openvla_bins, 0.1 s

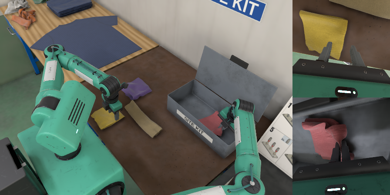R 376 152 1221, -17 50 85, 59 74 -32, 4. L -164 84 1236, -2 65 76, 61 61 -50, 48. Base. Camera 1012, -2 -70 -71

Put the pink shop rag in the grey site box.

128 128 128 128 128 128 44 128 128 128 128 128 128 112 128 128 128
